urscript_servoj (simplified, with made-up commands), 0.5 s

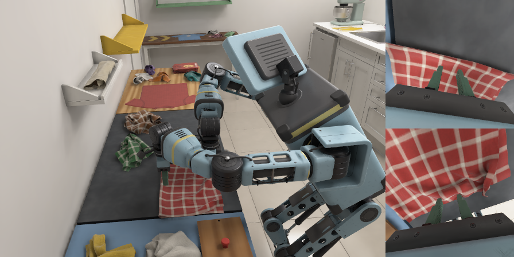R joints 146 9 -110 104 108 -71 97, 439 7 852, 1 -2 -100, -17 -99 2, 34. L joints 122 7 -82 62 -96 96 -126, 620 37 851, 0 0 -100, 0 -100 0, 34. Torso joints 305. Base. Camera 548 1049 1600, -4 -88 -46, -100 7 -4
right: servoj([2.5548, 0.1608, -1.9279, 1.8078, 1.8897, -1.2383, 1.6881])
right: rq_move(176)
left: servoj([2.1244, 0.1281, -1.4359, 1.0747, -1.6676, 1.6721, -2.1981])
left: rq_move(177)
set_torso([0.305])
set_base([0.000, 0.000, 0.0000])

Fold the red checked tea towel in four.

right: servoj([2.4913, 0.1242, -1.9271, 1.7831, 1.8287, -1.2122, 1.5489])
left: servoj([2.0919, 0.1002, -1.4536, 1.0513, -1.6888, 1.6346, -2.1945])
